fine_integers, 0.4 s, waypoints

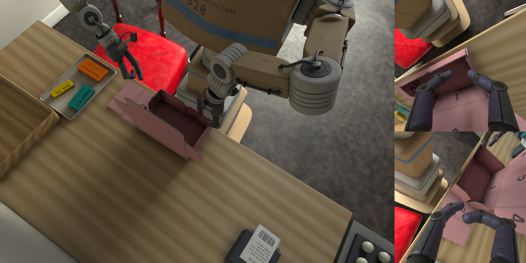R 290 -175 126, 5 64 -76, 87 35 35, 0, tips 0 0 147, 0 11 108. L 305 94 105, 7 -10 -99, 51 86 -5, 27, tips 0 22 146, 0 -22 147. Base. Camera 698 216 945, -37 -13 -92, -48 88 6
28963,-17465,12610,-13780,-23118,-8832,0,0,11,14654,0,1144,10846,30490,9425,10521,8032,29410,-1205,2722,0,2227,14611,0,-2155,14656,0,0,0

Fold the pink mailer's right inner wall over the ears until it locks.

21032,-22964,8153,-17257,-19621,-7614,0,0,33,14642,0,1128,10830,29058,7309,10378,15370,24993,-2648,2732,0,2246,14615,0,-2149,14604,4,-9,-2
